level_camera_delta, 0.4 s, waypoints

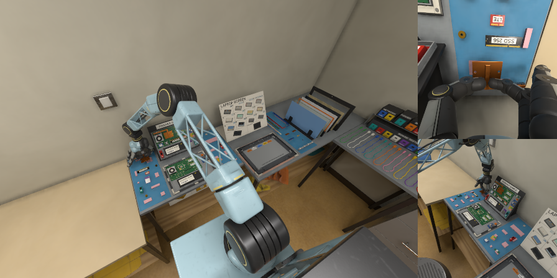R -453 894 680, -5 100 -2, -88 -6 -47, 3, tips 0 -15 158, 30 106 172, 0 12 161, -30 98 175. Base. Camera 935, 0 72 69, 100 0 0

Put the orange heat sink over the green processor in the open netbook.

R520489442500500499497t500504498i500503498m500491494r500500500 B500500500
